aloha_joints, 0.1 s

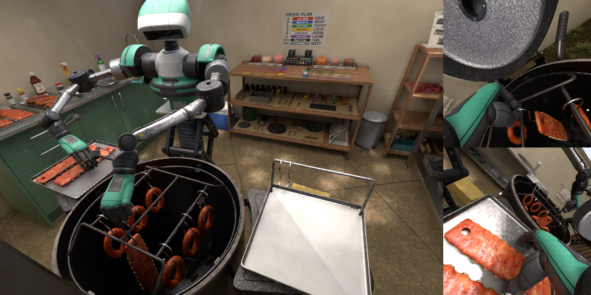R joints 71 64 -81 91 115 -61 -71, 473 -247 1000, 7 0 -100, 9 100 1, 86, tips 15 -5 124, 21 96 125, 4 96 126, -13 96 122, -28 97 106. L joints 86 21 -92 52 53 -55 52, 717 174 1059, 10 8 -99, -98 -16 -11, 0, tips 14 -44 124, 17 -51 125, 6 -45 63, -10 -43 56, -22 -42 51. Torso joints 378. Base. Camera 994 600 1566, -77 -30 -56, -33 94 -6
[1.506, 0.374, -1.614, 0.914, 0.930, -0.965, 0.914, 0.00, 0.014, -0.044, 0.124, 0.017, -0.051, 0.125, 0.006, -0.045, 0.063, -0.010, -0.043, 0.056, -0.022, -0.042, 0.051, 1.231, 1.115, -1.409, 1.580, 2.003, -1.062, -1.238, 0.89, 0.015, -0.005, 0.124, 0.021, 0.096, 0.125, 0.004, 0.096, 0.126, -0.013, 0.096, 0.122, -0.028, 0.097, 0.106, 0.378, 0.000, 0.000, 0.000]

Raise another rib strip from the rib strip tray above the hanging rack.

[1.486, 0.381, -1.614, 0.907, 0.917, -0.938, 0.912, 0.00, 0.018, -0.055, 0.120, 0.019, -0.042, 0.121, 0.006, -0.045, 0.063, -0.010, -0.043, 0.057, -0.021, -0.042, 0.051, 1.230, 1.103, -1.412, 1.592, 1.986, -1.044, -1.207, 0.87, 0.015, -0.002, 0.124, 0.021, 0.096, 0.125, 0.004, 0.096, 0.126, -0.013, 0.096, 0.122, -0.028, 0.097, 0.106, 0.378, 0.000, 0.000, 0.000]
